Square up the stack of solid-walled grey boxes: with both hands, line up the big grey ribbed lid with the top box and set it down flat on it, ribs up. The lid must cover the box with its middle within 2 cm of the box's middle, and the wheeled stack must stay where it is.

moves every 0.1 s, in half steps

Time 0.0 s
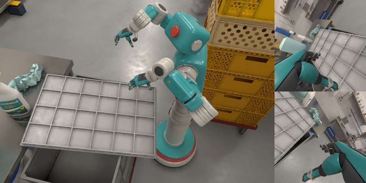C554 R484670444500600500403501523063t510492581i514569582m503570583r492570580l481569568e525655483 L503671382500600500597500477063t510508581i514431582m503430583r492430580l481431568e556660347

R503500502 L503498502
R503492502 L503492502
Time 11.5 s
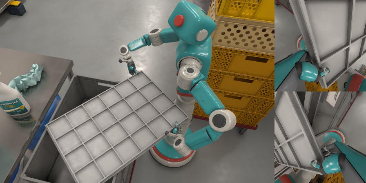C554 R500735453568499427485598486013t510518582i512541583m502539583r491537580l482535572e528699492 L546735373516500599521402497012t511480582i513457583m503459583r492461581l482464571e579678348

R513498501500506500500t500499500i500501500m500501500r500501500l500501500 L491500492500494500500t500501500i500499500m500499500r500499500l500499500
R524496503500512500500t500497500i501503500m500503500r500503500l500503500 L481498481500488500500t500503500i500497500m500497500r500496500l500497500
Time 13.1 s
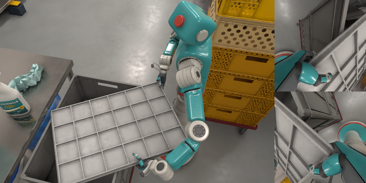C554 R529734427485500401480598503034t510509582i514553583m503553582r492554580l482554573e562711508 L494735332426500567514402515034t510491582i514447583m503447583r492447581l481446572e559697347

R511500474502518501500 L463498487500480500500
R508500484500512500500t500499500i500495500r500495500 L470496496498486499500t500495500i500505500m500505500r500505500l501504500
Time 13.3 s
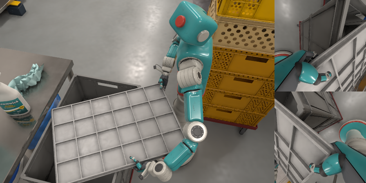C554 R530734424480499402479598504027t510512582i514549583m503549582r492550580l482552573e565714505 L491735329422500563513402516026t510487582i514451583m503451583r492451581l480449572e557698347

Rt500497500i500495500m500495500r500495500l500497500 L478496505t500496500i500506500m500505500r500506500l501504500
R497502501503504499500t500497500i500495500r500495500l500497500 L483496513t500496500i500506500m500505500r500506500l502504500
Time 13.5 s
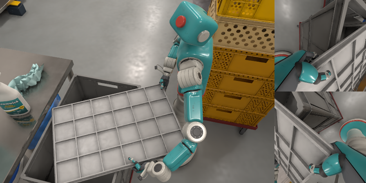C554 R530734424478499402479598504027t510510582i514546583m503547582r492547580l482550573e566715504 L490735328422500562513402517022t510486582i514454583m503453583r492454581l480451572e556698347

R495504501503502499500i500495500m500496500r500495500l500497500 Lt500496500i500506500m500505500r500506500l502504500
Ri500494500m500495500r500494500l500497500 L487498513t500501500i500506500m500505500r500506499l502504500
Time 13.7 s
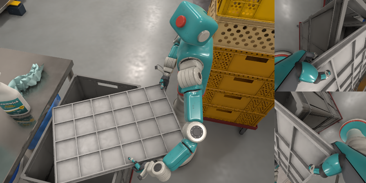C554 R530734424477500403480598504025t510509582i514543583m503544582r492544580l482549572e566715504 L490734329422500562513402517018t510485582i514457583m503457583r492457581l480454572e556698347

Ri500494500r500494500l500497500 Li500506500m500505500r500506500l502505500
R495502501i500494500m500495500r500494500l500496500 L489498510i500501499m500505500r500506500l502505500
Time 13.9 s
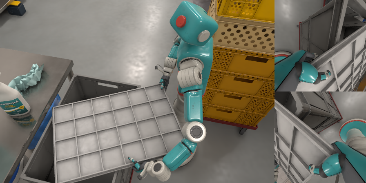C554 R531734424477500403480598504022t510509582i514541583m503542582r492540581l482547573e566715504 L490734329422500562513402517017t510486582i514458584m503460583r492461581l480457572e555698347

Ri500499499m500495500r500494500l500495500 Lm500505500r500505500l502506500
Ri500500499m500495500r500494500l500495500 Lr500506500l502506500
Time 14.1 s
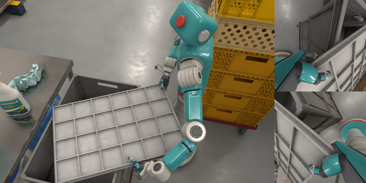C554 R530734424477500403480598504021t510509582i514541583m503539583r492537581l482544573e567716504 L490734329422500562513402517017t510486582i514458583m503461583r491463581l480461572e555698347

Rm500495500r500495500l500494500 Lt501486496i500511497m500503498r500504499l502506500
Rt501510499i500493498m500499499r500498499l500492500 Lt503473490i499517494m500506496r501505498
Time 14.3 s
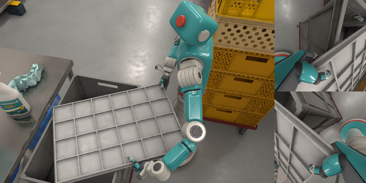C554 R531734424477500403480598504021t510509582i514541583m502538583r491535581l482540573e567716503 L490734329421501562513402517014t510485582i514459583m502461583r491464581l480465572e555698347

Rt502523494i500486495m500496497r501496498 L492498509t504466483i499521491m501509495r501507497
Rt503533487i499480492m501492495r501494497 Lr502507497
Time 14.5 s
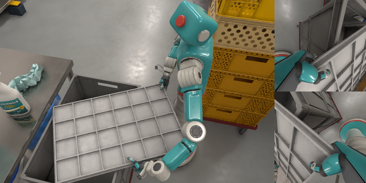C554 R531734424477500403480598505015t510515581i514540583m502538583r491535581l482536573e567716503 L490734329421500562513402517013t510484582i512460583m502462582r491464581l480466572e555698347

Rt503529487i499479490m501490494r501493496 Li501521490m501510495l502501500
Rt503530486i498477489m501488494r501493496l500497499 L492500509r502508496
Lr501507496
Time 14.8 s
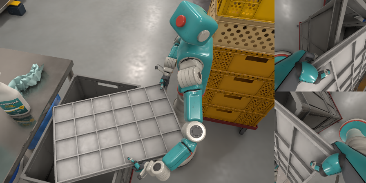C554 R531734424477500403480598505013t511516581i514539583m503538582r491535580l482535573e567716503 L490734329421500562513402517012t511483582i513460583m504462582r492464581l480466573e555698347

Rm500489495
R493500503500496500500i499478488 L498496511
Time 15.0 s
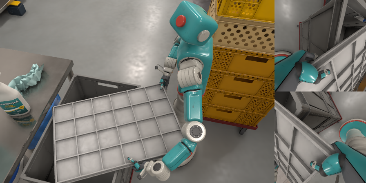C554 R531734424477500403480598505012t511516581i513539583m502537582r491535580l481533572e567716503 L490734329421501562513402517012t511484582i513460583m503462582r492465581l480466573e555698347

R494498510500494500500e484488511 L512494512500500500500t503467482r500506497l502501499
R492498521500488500500 L523494516500504500500
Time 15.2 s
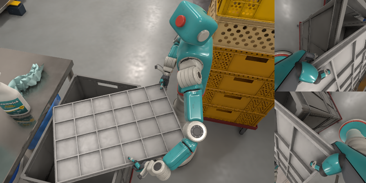C554 R530734425478500402480598505012t511516582i514539583m502537582r491534580l481533572e566715505 L491734330422501562513402517012t511483582i514460583m503462582r492464581l481466573e557698347

R484498530500484500500 L535496519500506500500
R475500541500480500500t501530485l501499500 L544498524500510500500
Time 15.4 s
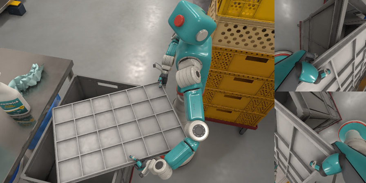C554 R529734428483500402480598504012t511516582i514539583m502537582r491534580l481533572e563711508 L493734331423501564513402516012t512483582i514460583m504462582r491464581l481466572e560698347

R463500550500476500500 L546498532499516502500
R447500557500476500500 L544498540499520502500
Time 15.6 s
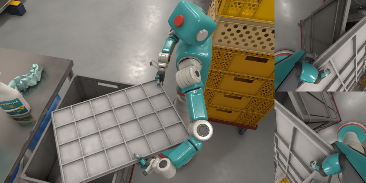C554 R526734433491500400480598502012t511516581i514539583m502537582r491534580l482533572e559705512 L498734334426500567514402516012t512483582i514460583m504462583r491464581l481466572e564698348

R433500560502476501500 L538498546500520500500t501468483i499522489m500510496
R424500557502476501500 L529498548500518500500
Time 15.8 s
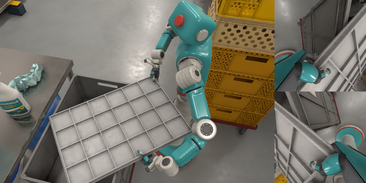C554 R519734439499501400480598501012t511515582i514538583m502536582r491534580l482533572e554699515 L501734338430500571515402515012t512483582i514460583m504462583r491464581l481466572e568697349

R420496552499476502500 L522498548500518500500
R420494543497478501500 L517498545502516501500
